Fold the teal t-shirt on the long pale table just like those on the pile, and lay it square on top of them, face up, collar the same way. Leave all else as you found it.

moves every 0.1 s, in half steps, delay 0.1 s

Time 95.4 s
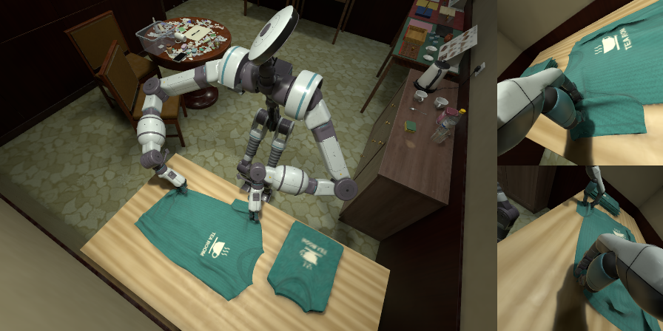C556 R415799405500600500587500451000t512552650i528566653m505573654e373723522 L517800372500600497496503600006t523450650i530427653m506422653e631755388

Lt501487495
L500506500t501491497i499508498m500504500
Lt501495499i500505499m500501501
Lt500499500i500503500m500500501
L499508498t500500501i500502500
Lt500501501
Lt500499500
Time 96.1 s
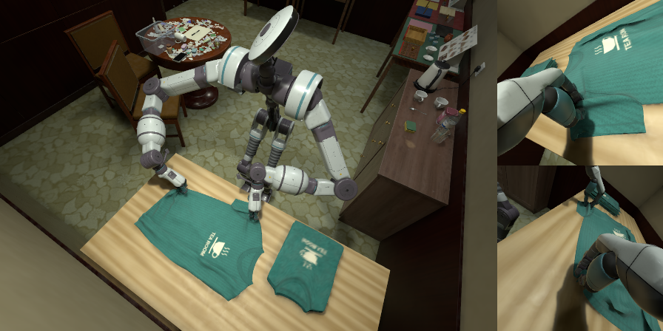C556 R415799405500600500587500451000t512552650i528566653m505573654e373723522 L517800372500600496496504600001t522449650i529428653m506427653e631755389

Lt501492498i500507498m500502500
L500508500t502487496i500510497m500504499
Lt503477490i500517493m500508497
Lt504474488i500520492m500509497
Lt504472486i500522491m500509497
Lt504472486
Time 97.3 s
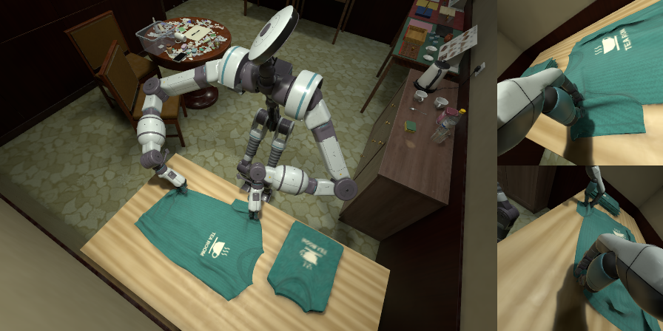C556 R415799405500600500587500451000t512552650i528566653m505573654e373723522 L517799372500600496496504600000t522447651i530429654m506433652e631755389

Lt504470485m501509496
hold
Lt503470485i490518491
Li489517492
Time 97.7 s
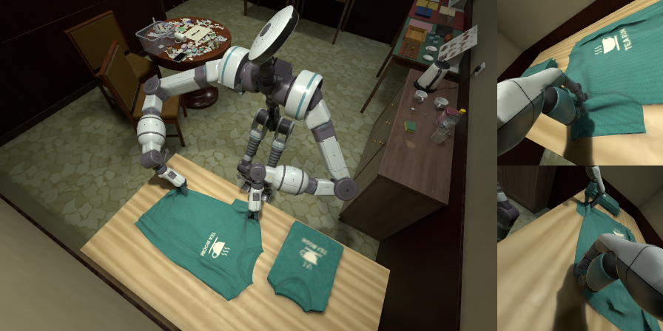C556 R415799405500600500587500451000t512552650i528566653m505573654e373723522 L517800372500600496496504600000t523446650i540435653m506433652e631755389

Lt504470485
L501506497i494521490
R500506500 L499502496t506470485i495522490m501511495
R497502499 L498496494
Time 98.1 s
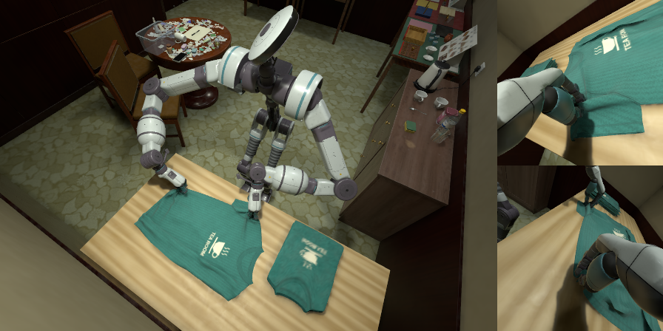C556 R415799405500600500587500451000t512552650i528566653m505573654e373723522 L517799372500600496496504600000t520445650i533432654m505431653e631755389

R496496498 L497492492
R496490498 L496486491501500502500i500524489
R498484497 L496480491
R498480497500498500500 L496476491
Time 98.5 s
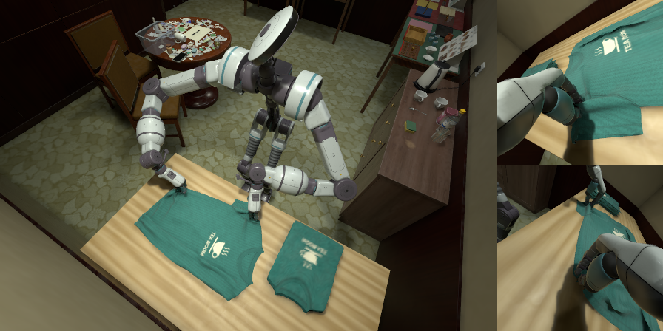C556 R414798405500600500587500451000t512552650i528566653m505574655e373723522 L517798371500600497496503600000t516445650i528431654m505430654e630755388

R495478496 L493474490498500501500
R494476495 L491470487m502514493
R494474495 L492466484t511468485
R494472495 L490462482499500503500e490486482
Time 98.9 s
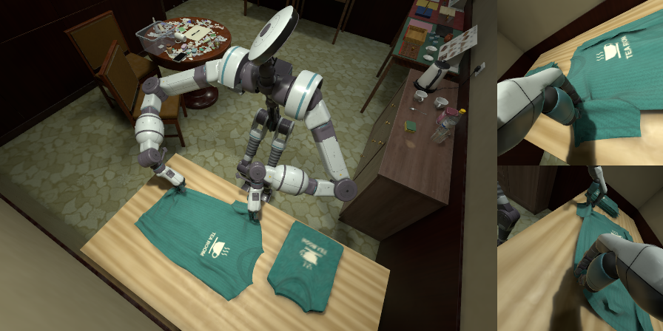C556 R414794404500600500588500452000t512552650i528566653m505574655e373722522 L516793369499600497495503600000t515446650i526431654m504429655e629754387

R494470495 L490458478t512466484
R494466495 L488452475i503522490m502513494
R494462495 L486446473497500502500t513461482
R491460494498500501500 L485444471t513459481
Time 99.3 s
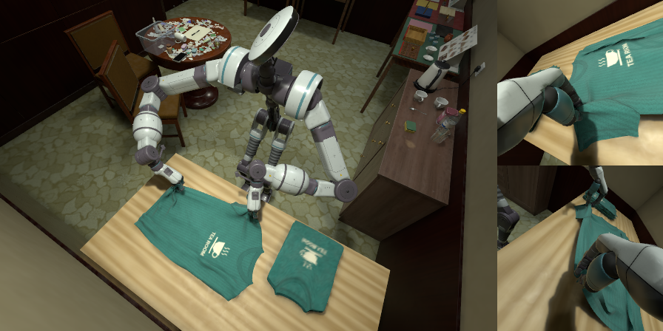C556 R413787403500600500588500452000t512552650i528566653m505574655e372720521 L515786367498600497495503600000t513453653i527440651m506433653e628752384

R493456493 L483436471495500503500m500511494
R492452496497500502500e492476503 L481430469t513458481e478478471
R492450498497500502500e492474503 L479424469492500503500i498511494e476474468
R490448500497500502500 L478418464492500503500t514455480m501510495
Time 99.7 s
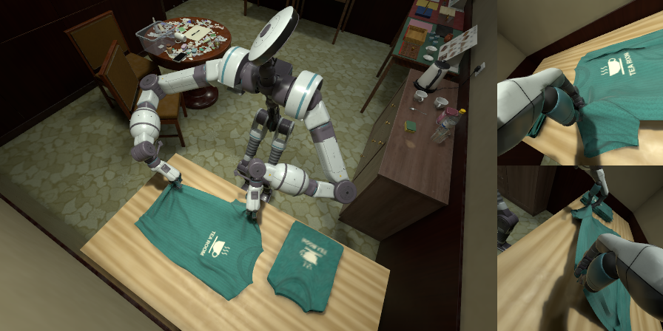C556 R412778402499600499588500452000t512552650i528566653m505574655e371717522 L513778364497600497495503600000t512456653i530446649m506436653e625751381

R492450498498500501500 L480422467
R491450497497500502500 L480424467495500503500t515457480i498512494
R492448496 L485440479t511465482m502512494
R496446498497500502500 L489446483497500502500t511466483e480478475
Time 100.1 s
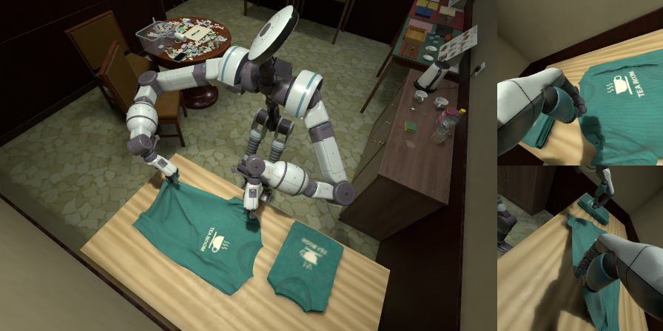C556 R410767401498600496588500452000t512552650i528566653m505574655e370712523 L509764357495600493495507600000t515445651i530446649m505434654e620746375

R497458499 L495460489m501513494e488476479
hold
hold
hold
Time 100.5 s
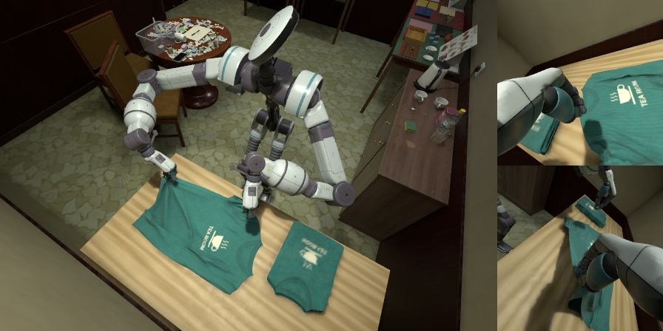C556 R409760401497600495588500452000t512552650i528566653m505574655e369710523 L508756355494599491495508600000t515444651i529446649m505433654e617742372

Lt509473487i501506496m501510495
L500498500t508480491i501502499m501508497
Lt507487495i501497502m501505499
Lt504498499i499492504m501503500
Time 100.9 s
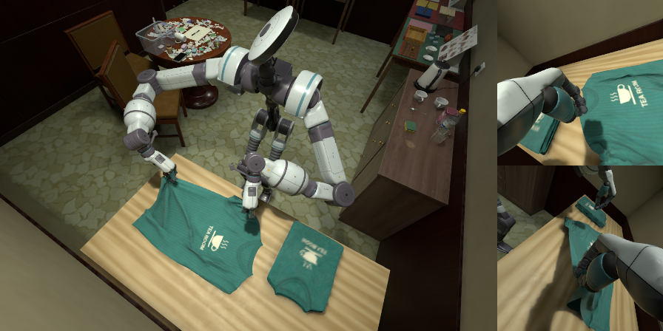C556 R409760401497600495588500452000t512552650i528566653m505574655e369710523 L508756355494599491495508600000t517441650i533447649m504433654e617743372

Lt503505501i500490504m500501500
Lt503506501i501490504m500501500
Lt503505501i502490504
hold
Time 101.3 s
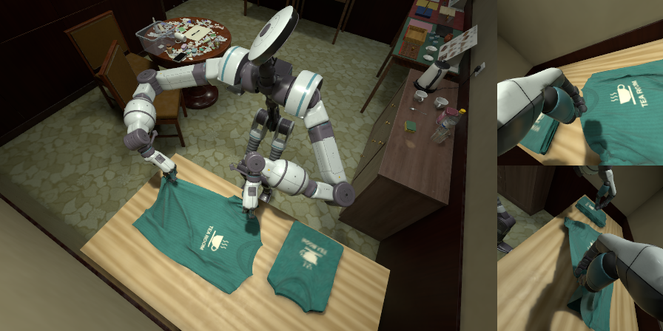C556 R409760401497600495588500452000t512552650i528566653m505574655e369710523 L508756355494599491495508600000t516443650i531443651m504432655e617743372

Lt503504501
Li502498501
L500502500t501505502i501495501m500496501
L502506499t501522503i501481502m500481502
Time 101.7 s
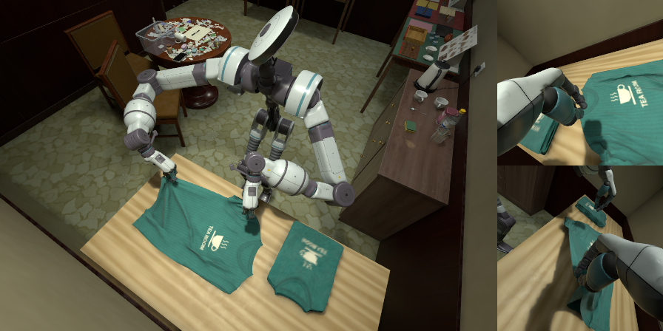C556 R409760401497600495588500452000t512552650i528566653m505574655e369710523 L508756355494599491495508600000t519447651i533433655m505433655e617743372

L503510498t501538502i499467501m500472501
L504512499502502499500t501537500i499472500m501471499
L506516498i498478498
L508520497502504499500i497489498m501487498
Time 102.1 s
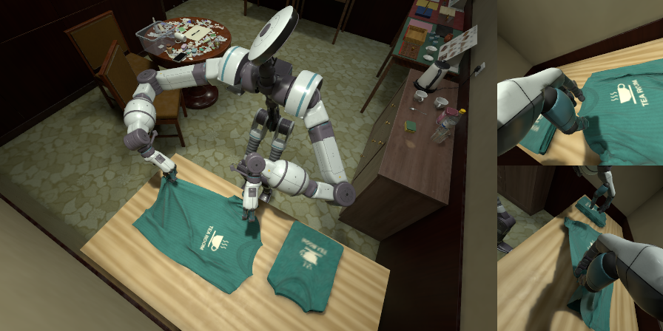C556 R409760401497600495588500452000t512552650i528566653m505574655e369710523 L508758355495600492495508600054t520480654i534405657m505407656e618743373

L507524495502504499500m500494499
L508526497502504499500i498498500
L508528497503502498500i499500500
L508530497503502498500t501499501i499501500
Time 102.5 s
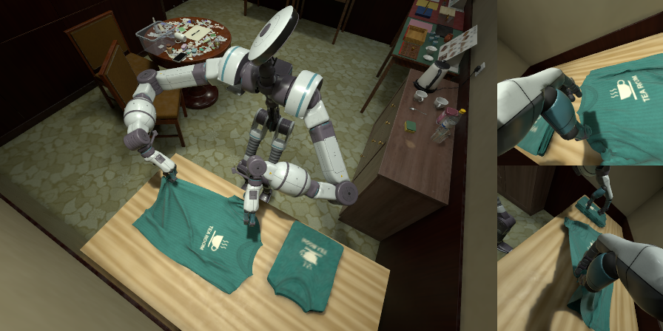C556 R409760401497600495588500452000t512552650i528566653m505574655e369710523 L510762354495600493498507600076t520490653i531394655m505395655e622743374

L507528495502504499500
L508530497502504499500e520496508
L508528497502504499500
L506528498502504499500
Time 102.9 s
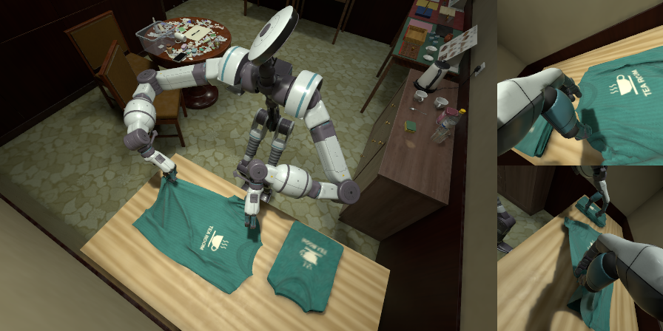C556 R409760401497600495588500452000t512552650i528566653m505574655e369710523 L511768353497600495500505600075t521489653i530395655m505395655e625743376

L506528498502504499500
L506530498502504499500
L506530498503504498500
L504530499
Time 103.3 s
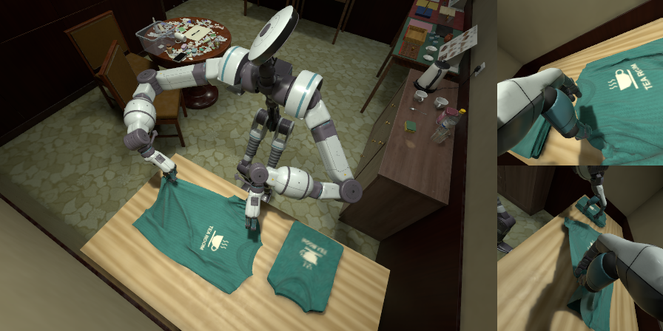C556 R409760401497600495588500452000t512552650i528566653m505574655e369710523 L513774353498600496503504600074t521489653i530395655m505395655e628744378

L503528498502502499500
L503528498502504499500
L504528499
L506530501e509500506
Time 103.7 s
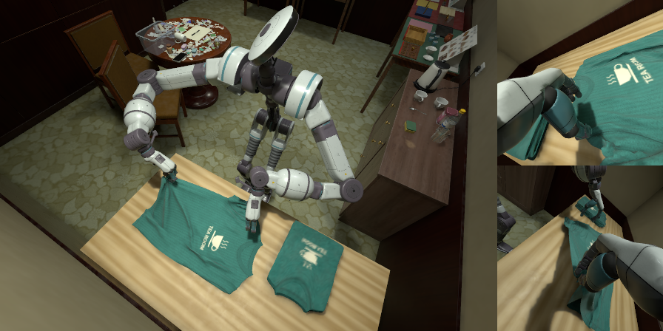C556 R409760401497600495588500452000t512552650i528566653m505574655e369710523 L513780353499600498505502600074t521489653i530395655m505395655e630744380

L503530501e506500505
L502530499499500498500
L502528499
L503528501
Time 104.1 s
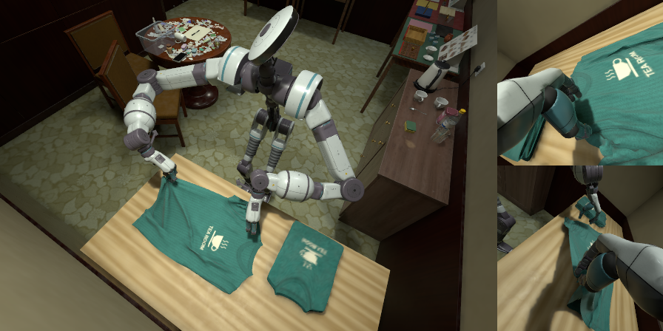C556 R409760401497600495588500452000t512552650i528566653m505574655e369710523 L514786353500600498505502600074t521489653i530395655m505395655e631745381

L503522501
L503520501
L501514502
L500510500
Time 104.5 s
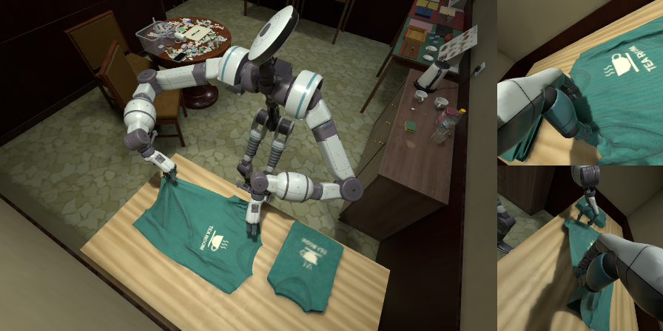C556 R409760401497600495588500452000t512552650i528566653m505574655e369710523 L515791353500600498506502600074t521489653i530395655m505395655e632746382

L500506500
hold
hold
hold
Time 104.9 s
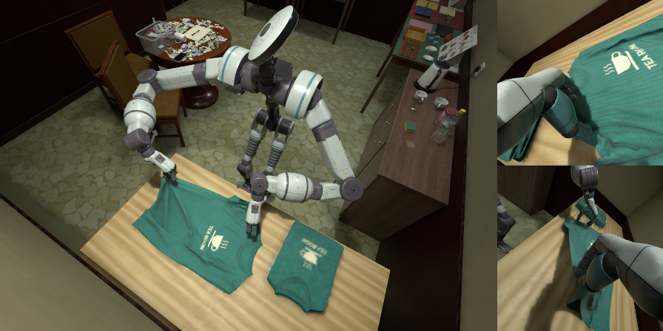C556 R409760401497600495588500452000t512552650i528566653m505574655e369710523 L515792353500600498506502600074t521489653i530395655m505395655e632747383

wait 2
L500504500
L500510500497500499500
L500514500
L501516502
L500518500
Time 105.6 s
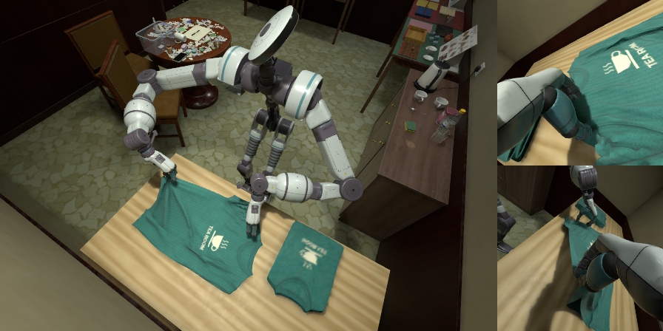C556 R409760401497600495588500452000t512552650i528566653m505574655e369710523 L515794353500600497506503600074t521489653i530395655m505395655e633747383

L500520500
L498516501
L500512500
L500506500
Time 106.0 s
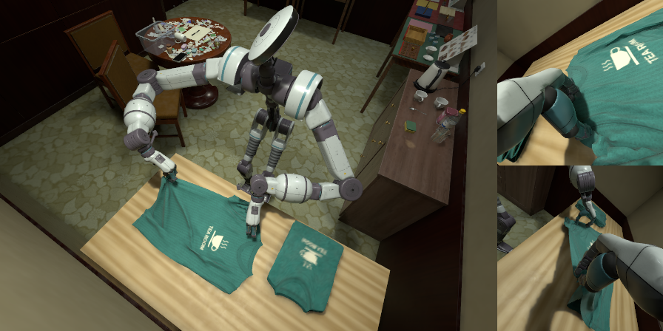C556 R409760401497600495588500452000t512552650i528566653m505574655e369710523 L515797353500600497506503600074t521489653i530395655m505395655e633749384

hold
hold
hold
L500502500
L500504500
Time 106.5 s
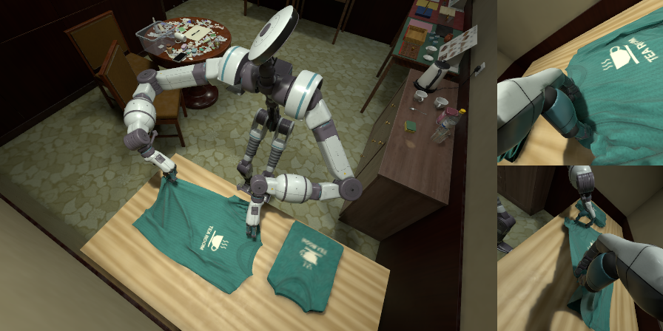C556 R409760401497600495588500452000t512552650i528566653m505574655e369710523 L515798353500600497506503600074t521489653i530395655m505395655e633749385

L500506500
L498508501
L498508501
R500500500 L500508500
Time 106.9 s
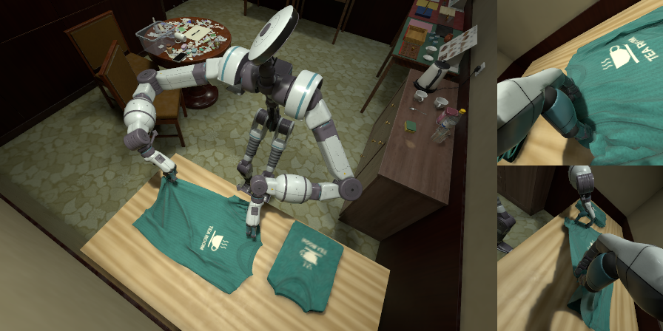C556 R409760401497600495588500452000t512552650i528566653m505574655e369710523 L515799353500600497506503600074t521489653i530395655m505395655e633749385

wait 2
Lt501500500
hold
Lt501498500i500502500m500502500
Lt501494500i500504500
Lt501485499i500509499m501505499
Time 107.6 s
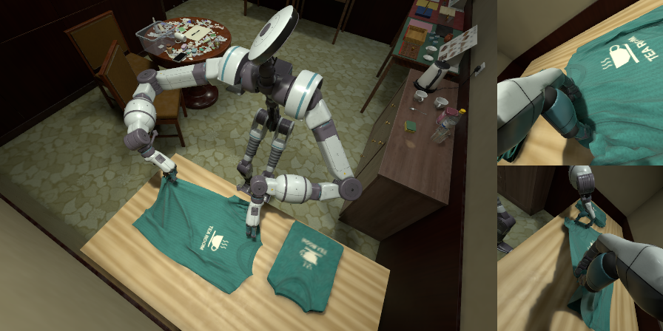C556 R409760401497600495588500452000t512552650i528566653m505574655e369710523 L515799353500600498506502600074t521489653i530395655m505395655e633749385

Lt502479498i500512499m501507499
L500508500t502477498i500513499m500509499
Lt501486498i500509499m500508499
Lt500494500m500505500
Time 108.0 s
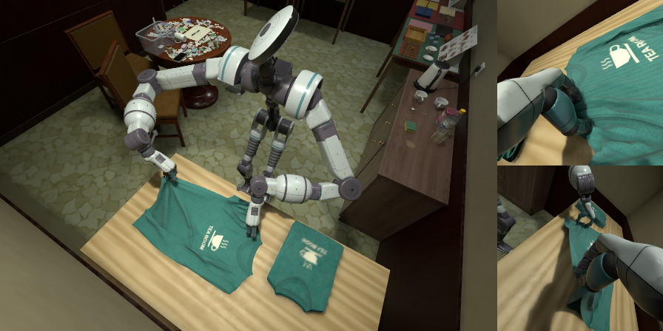C556 R409760401497600495588500452000t512552650i528566653m505574655e369710523 L515799353500600498506502600047t522472652i530407654m506402654e633749385

Lt500504501i500498500m500501500
Lt499513502i500492501m500496501
Lt499516502i500490502m500495501
Lt499517502i500493501
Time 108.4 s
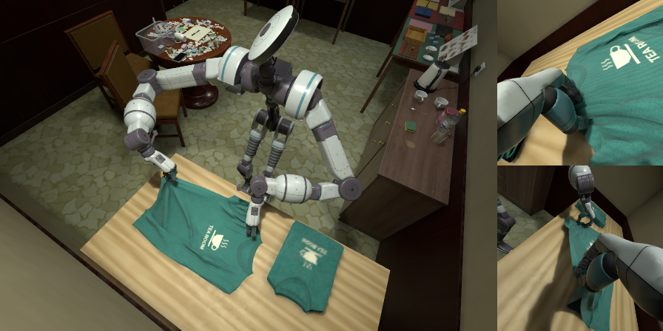C556 R409760401497600495588500452000t512552650i528566653m505574655e369710523 L515799353500600497506503600041t522468652i530409654m506406654e633749385

Lt500515501
Lt501513501
hold
Lt501508500
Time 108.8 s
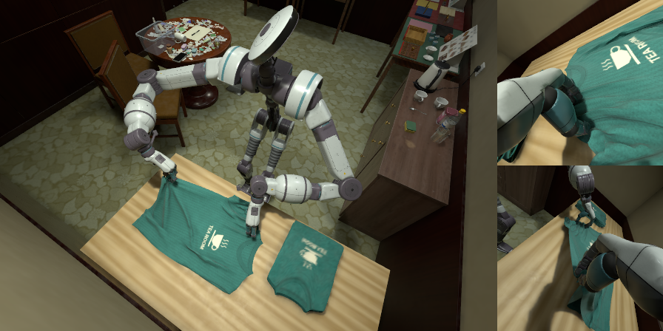C556 R409760401497600495588500452000t512552650i528566653m505574655e369710523 L515799353500600497506503600060t520482653i530402655m506402654e633749385

L501506502
Lt501498500i500502500m500502500
Lt501492500i500504500
Lt501481498i500510499m500505499
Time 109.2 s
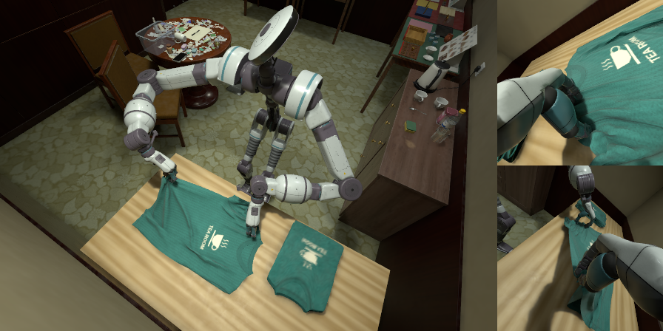C556 R409760401497600495588500452000t512552650i528566653m505574655e369710523 L515799353500600498506502600065t521487653i530402655m506402654e633749385

L500508500t502472496i500516497m500508498
Lt502472495i500517497m500510498
Lt502483497i500511498m500509499
Lt500497500i500504500m500506500
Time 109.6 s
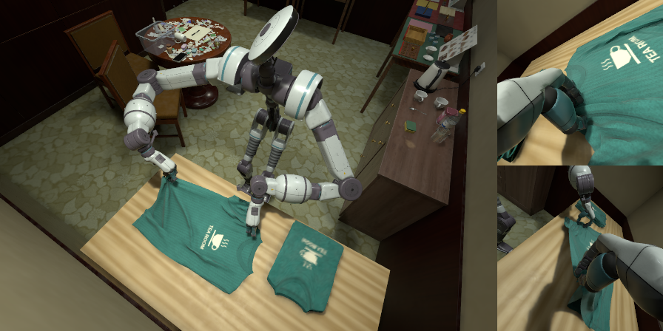C556 R409760401497600495588500452000t512552650i528566653m505574655e369710523 L515800353500600497506503600028t522462650i530418652m506410653e633749385

L498504501t499505502i500499501m500503501
Lt499508503i500498502m500502501
L501506502
L501508502t499507502m500502501
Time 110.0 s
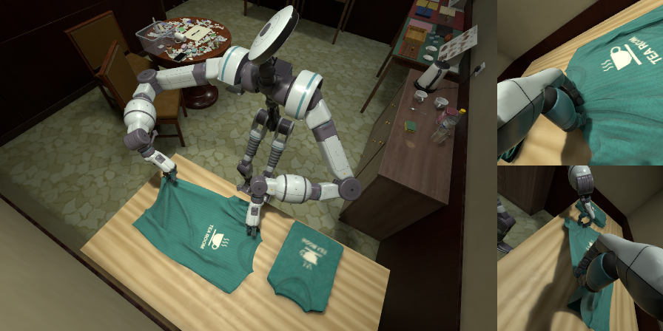C556 R409760401497600495588500452000t512552650i528566653m505574655e369710523 L515800353500600497506503600020t522458650i530421653m506416653e633750385

hold
Lt499506502
Lt499509502i500495501m500497500
L501508502t499514502i500490501m500493500
Lt499515502i500488501m500491500
L501508502t500516502i500489500m500492500
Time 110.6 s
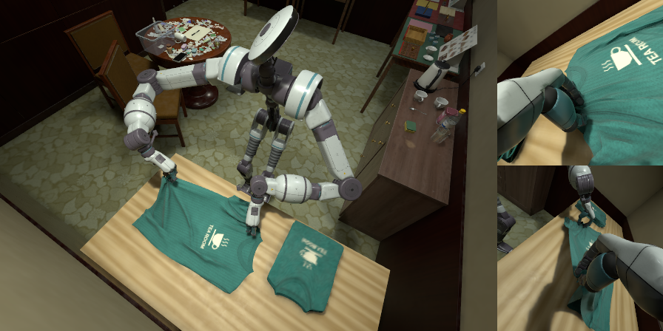C556 R409760401497600495588500452000t512552650i528566653m505574655e369710523 L515799353500600497506503600027t522463651i530417654m506414654e633749385

Lt500514502i500492500m500496500
L501508502t500514501m500499500
Lt500513501i500499500
L499508503t500504501i500503500m500502500
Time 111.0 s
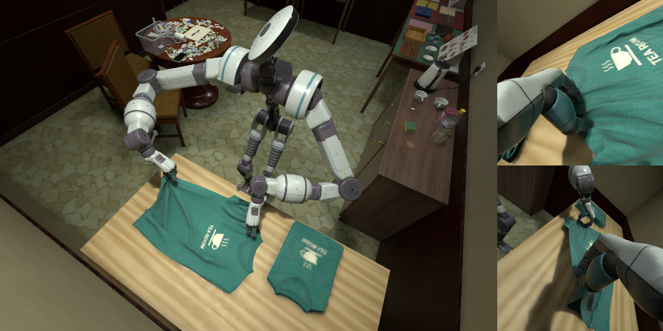C556 R409760401497600495588500452000t512552650i528566653m505574655e369710523 L515799353500600497506503600047t521473653i530406654m506407654e633749385

Lt501499501i500504500m500503500
Lt501497500i500501500m500501500
L500506500t502489498i500505499m500503499
Lt502481497i500510499m500505499
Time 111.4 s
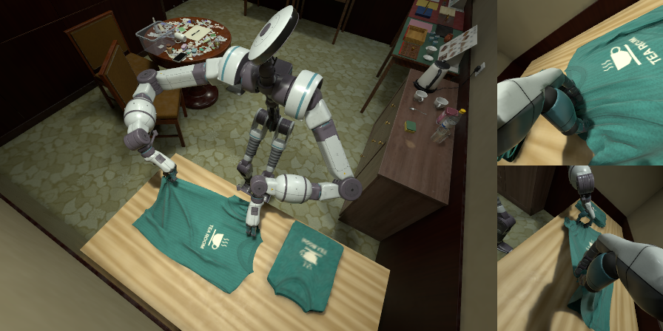C556 R409760401497600495588500452000t512552650i528566653m505574655e369710523 L515799353500600498506502600046t520475653i530409654m506409654e633749385

Lt502482497
Lt502482496i500511498m500507499
L500506500t501491498i500508498m500506499
Lt500499501i500503500m500504500
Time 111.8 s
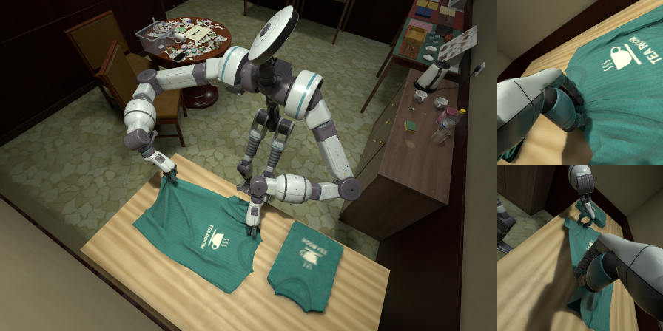C556 R409760401497600495588500452000t512552650i528566653m505574655e369710523 L515800353500600497506503600019t523456650i530418653m506415653e633750385

Lt499506503i500498501
L501506502t499507502
Lt499506502i500498501m500501501
Lt499507502i500498501
L500508500t499507502
Li500497501
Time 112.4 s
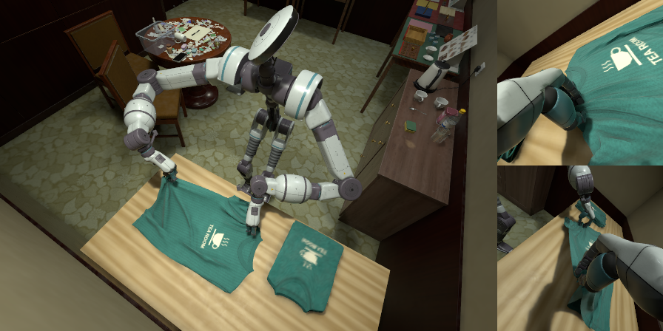C556 R409760401497600495588500452000t512552650i528566653m505574655e369710523 L515800353500600496506504600017t522457651i530420653m506419654e633750385

Lt499509502i500497501m500498500
L501508502t499511502i500495501m500496500
Lt499512502i500495501m500495501
L501508502t499512502i500495501
Lt500512502i500496500
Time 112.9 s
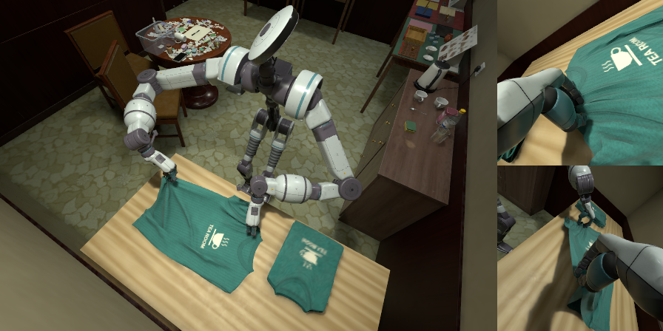C556 R409760401497600495588500452000t512552650i528566653m505574655e369710523 L515799353500600497506503600026t521462651i530417654m506415654e633750385

L501508502t500509502i500499500m500502500
L500508500i500499500m500501500
Lt501499501i500503500
L501506502t501493499i500506499m500502499
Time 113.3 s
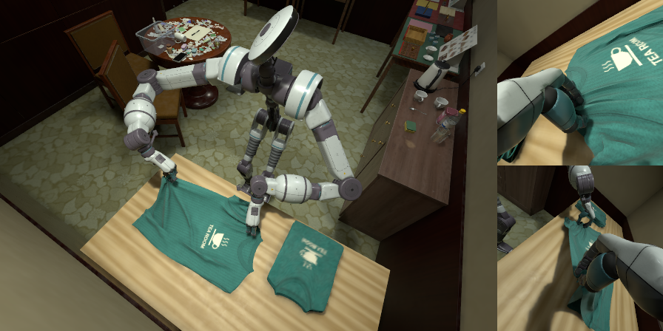C556 R409760401497600495588500452000t512552650i528566653m505574655e369710523 L515799353500600497506503600031t521466652i530415654m506416655e633750385

Lt501489498i500508499m500503499
L500508500t501492498m500503499
Lt501491498i500506499m500504499
Lt501493499i500505499m500504499
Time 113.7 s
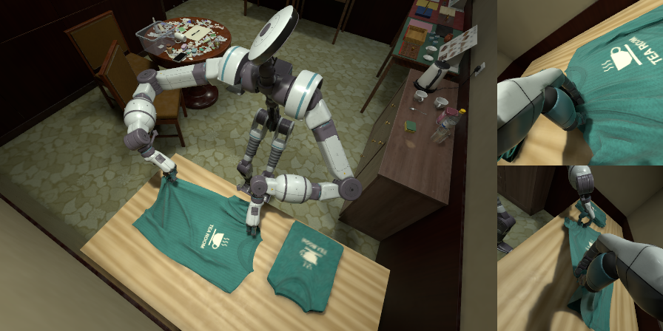C556 R409760401497600495588500452000t512552650i528566653m505574655e369710523 L515799353500600497506503600016t522457651i529422653m506419654e633750385

Lt500496500i500503500
Lt500500501i500501500m500501500
L500506500t499503501m500501501
L500508500t499504501i500499500
Lt499505502i500498501
Lt499505502
